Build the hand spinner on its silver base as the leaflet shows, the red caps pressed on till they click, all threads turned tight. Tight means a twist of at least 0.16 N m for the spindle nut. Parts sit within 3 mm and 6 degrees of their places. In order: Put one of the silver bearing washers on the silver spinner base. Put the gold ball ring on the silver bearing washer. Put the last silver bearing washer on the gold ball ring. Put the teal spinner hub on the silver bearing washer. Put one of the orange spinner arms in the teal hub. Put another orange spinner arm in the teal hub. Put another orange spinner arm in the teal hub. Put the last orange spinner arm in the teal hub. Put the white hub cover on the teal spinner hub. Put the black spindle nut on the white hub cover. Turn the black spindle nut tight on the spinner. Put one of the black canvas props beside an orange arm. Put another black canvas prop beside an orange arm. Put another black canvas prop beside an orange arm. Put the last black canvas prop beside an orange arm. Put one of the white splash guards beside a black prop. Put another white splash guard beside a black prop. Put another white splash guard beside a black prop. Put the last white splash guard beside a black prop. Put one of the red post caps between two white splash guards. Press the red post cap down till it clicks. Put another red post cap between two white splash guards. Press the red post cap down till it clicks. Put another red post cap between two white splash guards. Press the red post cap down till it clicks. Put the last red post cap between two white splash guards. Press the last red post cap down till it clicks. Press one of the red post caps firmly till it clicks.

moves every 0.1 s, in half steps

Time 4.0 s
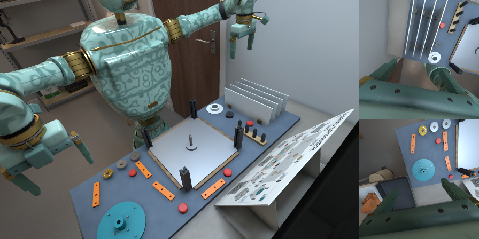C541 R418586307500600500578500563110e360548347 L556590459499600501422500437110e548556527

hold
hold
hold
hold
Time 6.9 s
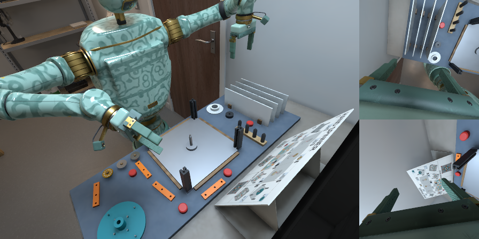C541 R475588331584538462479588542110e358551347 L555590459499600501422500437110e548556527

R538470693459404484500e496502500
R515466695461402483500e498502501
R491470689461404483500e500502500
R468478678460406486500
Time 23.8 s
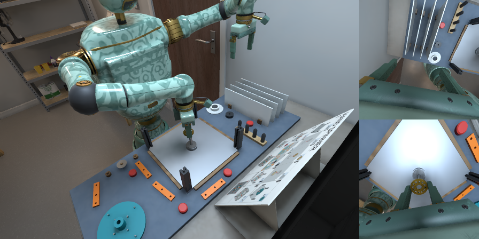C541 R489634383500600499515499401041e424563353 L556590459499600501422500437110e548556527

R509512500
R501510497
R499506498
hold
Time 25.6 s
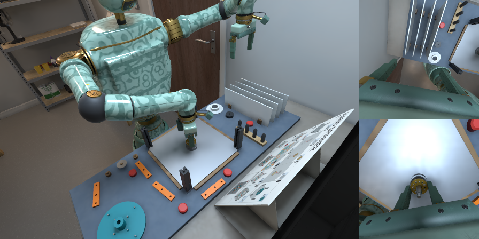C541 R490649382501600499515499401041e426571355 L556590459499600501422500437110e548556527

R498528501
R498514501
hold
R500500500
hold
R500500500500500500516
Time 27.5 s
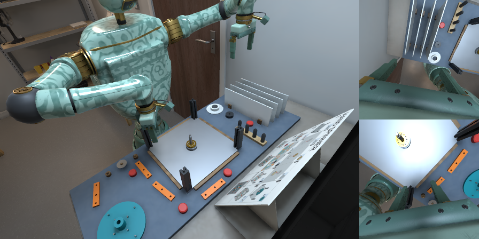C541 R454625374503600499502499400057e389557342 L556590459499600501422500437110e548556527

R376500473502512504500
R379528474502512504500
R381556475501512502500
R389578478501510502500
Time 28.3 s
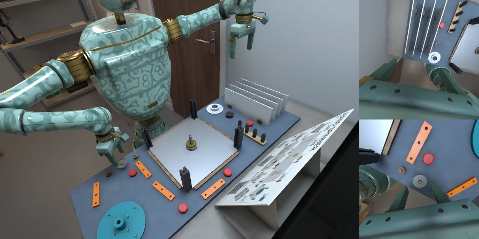C541 R414647365501600499489499401057e348568350 L555590459499600501422500437110e548556527

R497522499
R500508500
R500504500
hold
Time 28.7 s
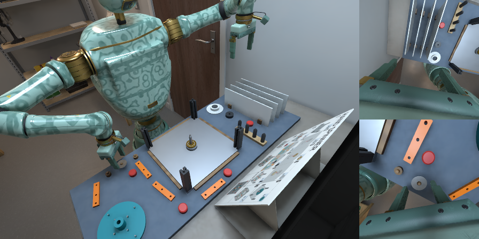C541 R414651365501600499489499401057e348569350 L555590459499600501422500437110e548556527

hold
hold
R500504500
R500510500
R500518500
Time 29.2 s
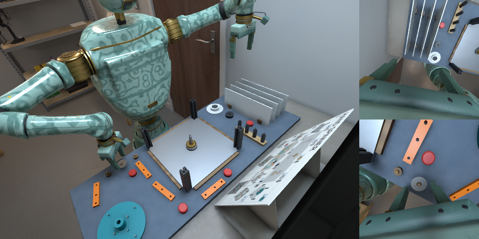C541 R414652365501600499489499401057e348570350 L555590459499600501422500437110e548556527

R498522501e511500495
R498518501e512502497
R500510500
hold
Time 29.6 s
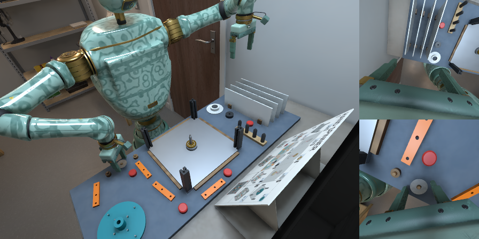C541 R414655365501600499489499401057e350570349 L555590459499600501422500437110e548556527

hold
hold
R500500500498500501460
R500500500498500501460
R499500503500500500460
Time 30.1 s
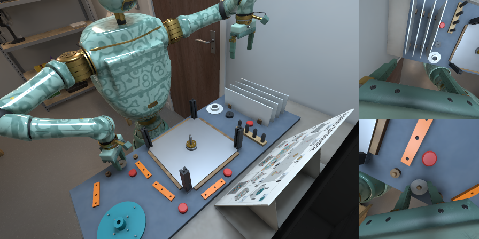C541 R414656365501600499489499401041e350570349 L555590459499600501422500437110e548556527

R498500501500500500490
R500492500500500500490
R503476501500500500490
R521450506500498500500
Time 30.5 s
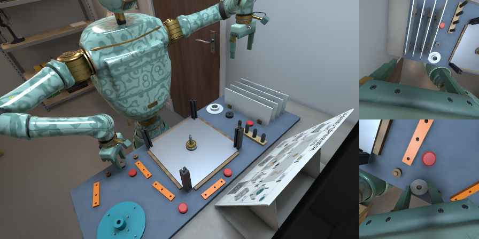C541 R415652365501600499489499401041e350570349 L555590459499600501422500437110e548556527

R548422512500494500500
R580408519500492500500
R607412524500490500500
R622434527501488502500e636462469
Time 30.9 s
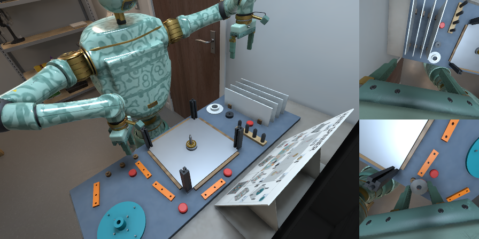C541 R433634369501600498495499400041e364563344 L555590459499600501422500437110e548556527

R628464529502488499500e642476482
R626486530502488499500
R627496528501488497500
R627500528499488498500
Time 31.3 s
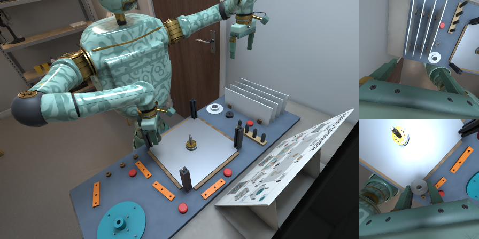C541 R460631375500600499504499400041e394560342 L555590459499600501422500437110e548556527

R627502528499488498500
R622500527499488498500
R614500525501488497500
R591504518500490496500
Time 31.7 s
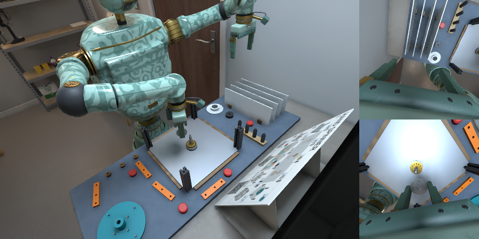C541 R485631382500600500513500401041e418561350 L556590459499600501422500437110e548556527

R556510511498494496500
R526516503
R508522498
R501518497
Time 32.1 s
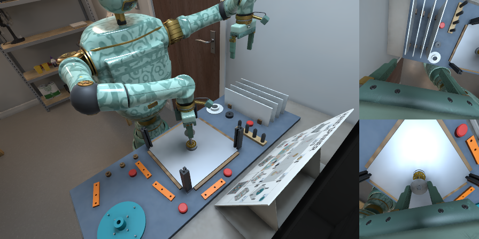C541 R490635382501600499515499401041e425563354 L555590459499600501422500437110e548556527

R499510498
hold
hold
R498500501
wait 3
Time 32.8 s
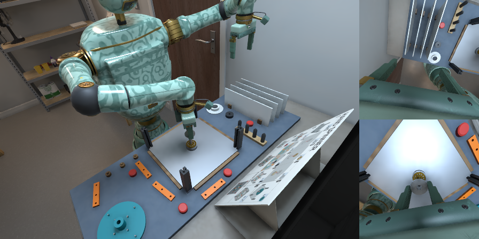C541 R490636382501600499515499401041e425564354 L556590459499600501422500437110e548556527

R500504500
R500510500
R500516500
R500516500
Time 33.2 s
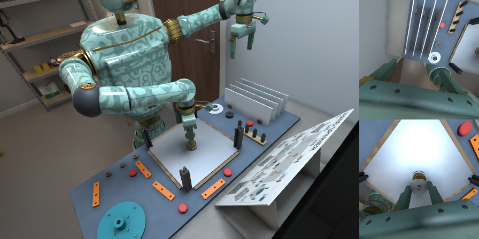C541 R490638382501600499515499401041e425565354 L556590459499600501422500437110e548556527

R498514501
R498512501
R498516501
R500522500
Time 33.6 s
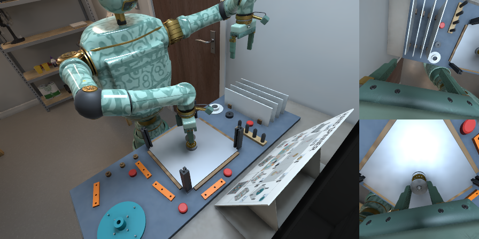C541 R490642382501600499514499401041e426567354 L555590459499600501422500437110e548556527

R501532502502498499500
R499538503
R498534501500500500500
R500524500
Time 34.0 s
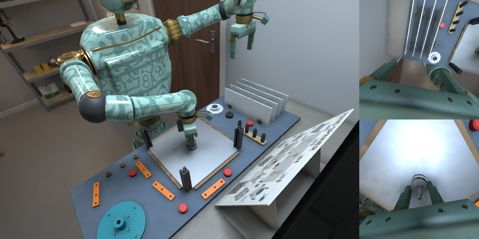C541 R490649382501600500515499401041e426572355 L555590459499600501422500437110e548556527

R500512500
hold
hold
R500502500500500500511
hold
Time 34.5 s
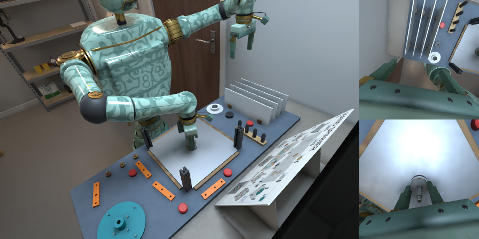C541 R490650382501600500515500401041e426573355 L555590459499600501422500437110e548556527

hold
hold
R498490501
R498474501
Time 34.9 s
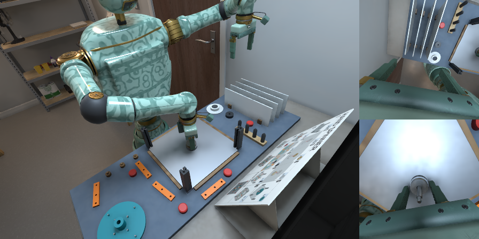C541 R490650382501600500515500401052e426573355 L556590459499600501422500437110e548556527

R497450499
R496426497
R486428485500506500500
R467450460500516500500
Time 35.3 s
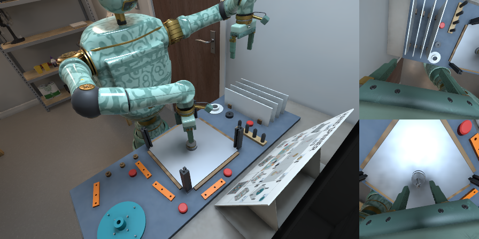C541 R489637381501600499514499401052e424564353 L556590459499600501422500437110e548556527

R445476433500526500500
R430490411501534502500
R422498402501538502500
R418500400500540500500
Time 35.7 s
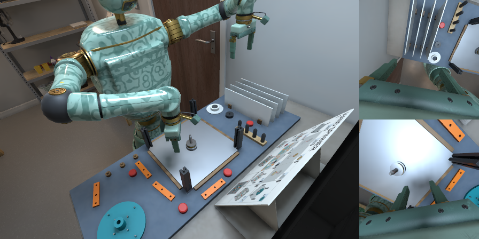C541 R476634364501600500491500400052e407562345 L555590459499600501422500437110e548556527

R418500400500540500500
R420498399498540501500
R420498399499540503500
R420500399501540502500
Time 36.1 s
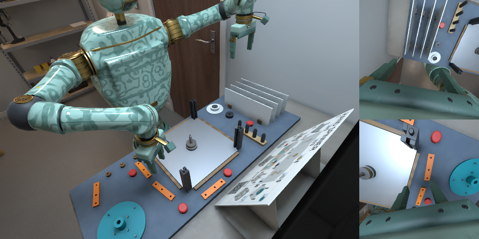C541 R459634342501600499462500408052e387562342 L555590459499600501422500437110e548556527

R418500400500538500500
R417500398498538501500
R420504399498540501500
R421514401498540501500
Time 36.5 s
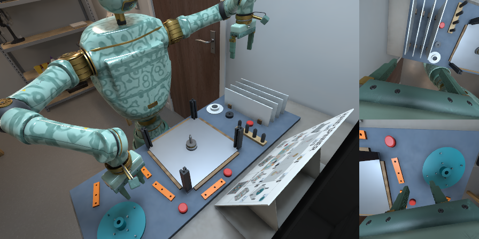C541 R442634320501600499437500422052e374563342 L555590459499600501422500437110e548556527

R429532412498534501500
R444552430500526500500
R465554455500518500500
R485538478
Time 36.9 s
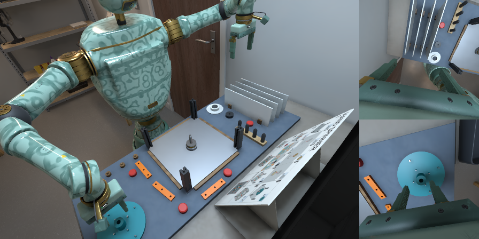C541 R429643305501600500422501437052e370568343 L555590459499600501422500437110e548556527

R497518495498502501500
R500506500
hold
R500502500
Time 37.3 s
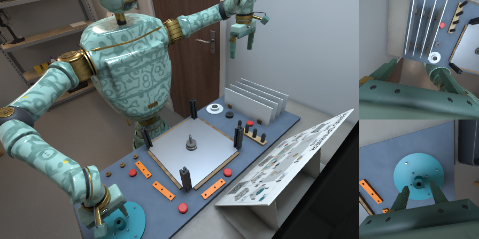C541 R429646304500600499422500438052e371570343 L555590459499600501422500437110e548556527

hold
R501500502
hold
hold
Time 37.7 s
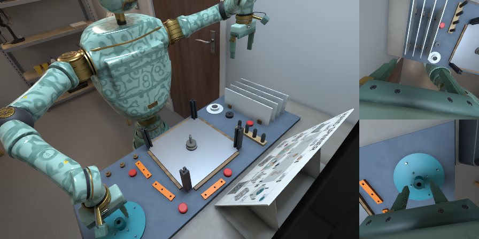C541 R429646304500600499422500438052e371570343 L555590459499600501422500437110e548556527

hold
R498502501500494500500
R499508503500488500500
R499516503500488500500
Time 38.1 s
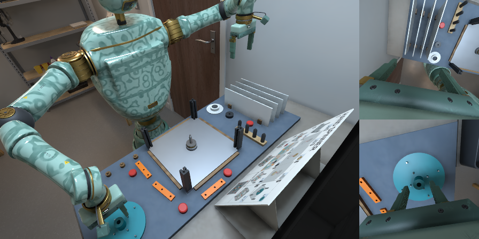C541 R429647304500600499425500434052e371570343 L555590459499600501422500437110e548556527

R501524502500490500500
R500530500
R500532500
R500520500
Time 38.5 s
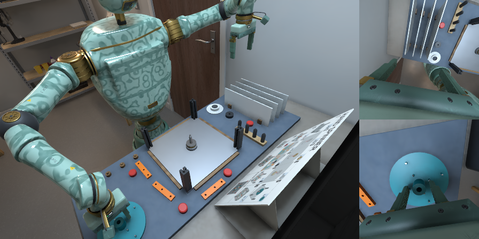C541 R429654304500600500427500431052e372573343 L555590459499600501422500437110e548556527

hold
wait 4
R499498503
hold
hold
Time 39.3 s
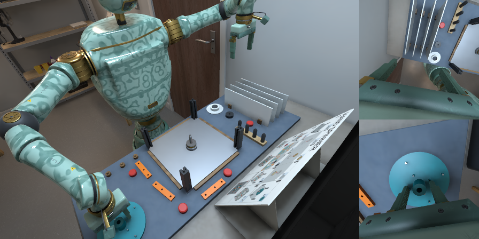C541 R429654305500600499427500431052e372573343 L555590459499600501422500437110e548556527

hold
R500498500500500500460
R500498500500500500460
R500500500500500500462
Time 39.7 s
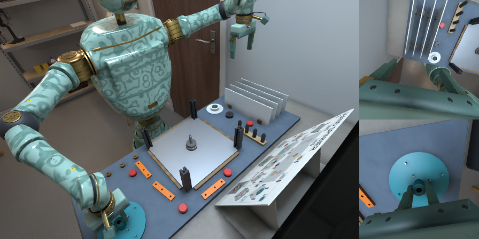C541 R429654305500600499427500431030e372573343 L555590459499600501422500437110e548556527

hold
R500492500
R501478502
R510452515499494498500
R526424536500484500500
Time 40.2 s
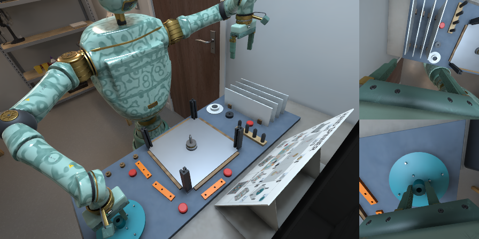C541 R430649306501600499428500430030e371571343 L555590459499600501422500437110e548556527

R547406560500472500500
R564400582500464500500
R573404596500458500500
R577412600501456502500e544448499
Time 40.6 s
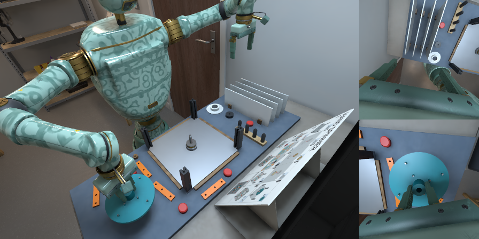C541 R442630321501600498447499415030e373561342 L555590459499600501422500437110e548556527

R577434600501454502500e557456499
R578464598500454500500e564474500
R577486598502456499500e572492501
R577494600502456499500e578496505
